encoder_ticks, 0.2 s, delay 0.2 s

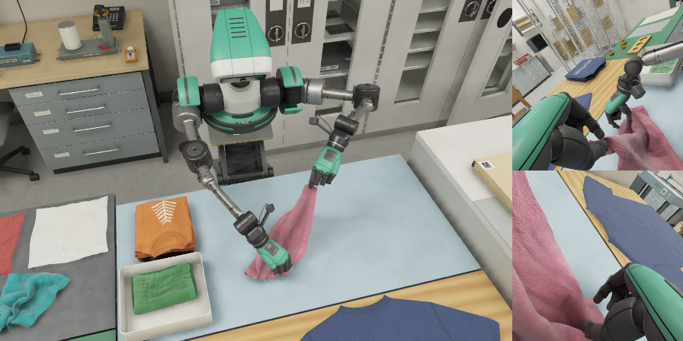R joints 94 1 -81 29 98 -51 -21, 722 33 839, -5 12 -99, 73 68 4, 15, tips 15 26 125, 15 68 126, 6 43 75, -10 40 66, -21 39 60. L joints 115 63 -83 102 104 -54 9, 576 163 1063, 9 -30 -95, -81 53 -25, 0, tips 15 -40 123, 16 -57 124, 7 -45 63, -10 -43 56, -22 -42 51. Torso joints 174. Base. Camera 1465 -171 2077, -69 12 -71, 17 99 -1
3122,2058,1129,2374,3162,1462,1814,15,15,26,125,15,68,126,6,43,75,-10,40,66,-21,39,60,3353,2769,1107,3210,3228,1430,2149,0,15,-40,123,16,-57,124,7,-45,63,-10,-43,56,-22,-42,51,174,0,0,2048

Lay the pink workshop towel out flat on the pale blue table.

3106,2043,1136,2345,3162,1473,1791,14,15,25,125,15,68,126,6,43,75,-10,40,65,-21,39,60,3353,2770,1107,3210,3228,1430,2149,0,17,-51,119,18,-45,120,7,-45,63,-10,-43,56,-21,-41,52,174,0,0,2048
